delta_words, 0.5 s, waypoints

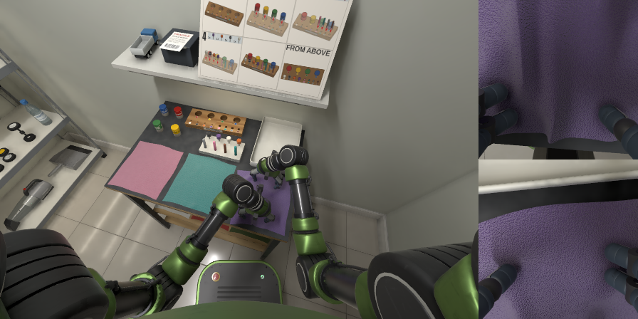R 112 770 381, 0 100 0, 96 -1 -28, 74, tips 0 -44 145, 12 47 147, -12 47 147. L 63 770 229, 0 100 1, 96 0 -28, 73, tips 0 43 146, 12 -50 146, -12 -42 147. Base. Head 0 57. Camera 787, 0 84 54, 100 0 0

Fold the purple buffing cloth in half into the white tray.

R right 1 down 2 tipaway 0 close 4t500500500i500496500m500496500 L left 1 down 2 tipaway 0 open 4t500502500i500507500m500489500 B500500500
